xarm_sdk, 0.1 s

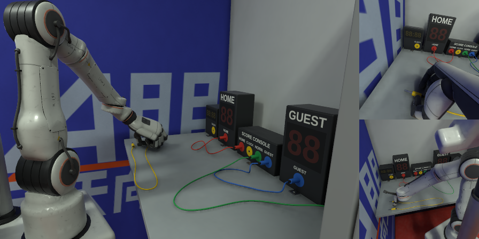R 512 269 0, 24 36 -90, 84 -55 0, 11, tips 25 43 154, 25 90 156, 9 61 105, -14 57 94, -30 55 85. Base. Camera -2 -652 363, 58 79 -22, 80 -59 0
arm.set_servo_cartesian([511.5, 268.7, 0.3, 179.9, -25.8, 56.8])
arm.set_gripper_position(70)
arm.move_thumb(24.5, 43.3, 154.3)
arm.move_index(25.0, 90.2, 156.3)
arm.move_middle(9.1, 61.4, 105.3)
arm.move_ring(-13.9, 56.9, 93.8)
arm.move_little(-30.2, 55.3, 84.6)
base.move(0.0, 0.0, 0.0)

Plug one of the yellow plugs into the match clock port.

arm.set_servo_cartesian([514.0, 267.5, -2.4, 180.0, -25.8, 56.2])
arm.set_gripper_position(68)
arm.move_thumb(24.5, 43.4, 154.3)
arm.move_index(25.0, 89.8, 156.2)
arm.move_middle(9.1, 61.5, 105.6)
arm.move_ring(-13.9, 56.9, 94.0)
arm.move_little(-29.8, 55.4, 84.6)
base.move(0.2, -0.1, 0.0)
